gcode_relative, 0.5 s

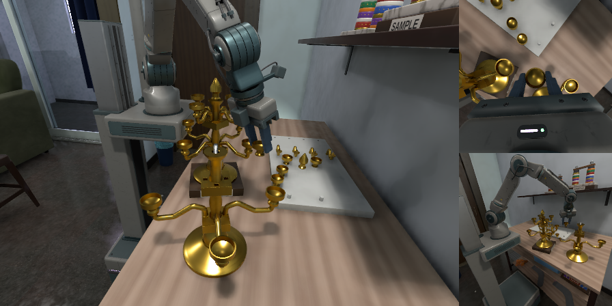R 463 -387 218, 28 21 -94, 67 -74 4, 40. Base. Camera 439 -885 439, -9 89 -45, 99 12 3

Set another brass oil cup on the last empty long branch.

G91 G1 X-100.9 Y-8.7 Z-30.9 A0.1 B-0.1 C0.9 S0.7
